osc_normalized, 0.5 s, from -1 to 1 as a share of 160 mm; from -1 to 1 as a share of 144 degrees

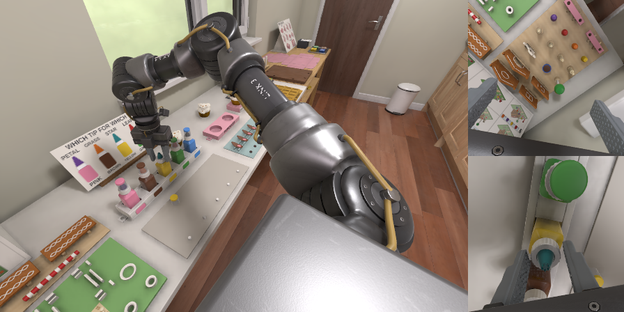R 611 -303 100, 0 0 -100, -83 -56 0, 40. L 421 321 332, 0 0 -100, -72 69 1, 110. Base. Camera 101 -66 553, 45 -59 -67, -79 -61 0

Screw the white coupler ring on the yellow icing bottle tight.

[0.002, 0.002, 0.003, -0.002, 0.000, 0.437, 0.27, 0.000, 0.000, 0.000, 0.000, 0.000, 0.000, -1.00, 0.000, 0.000, 0.000]
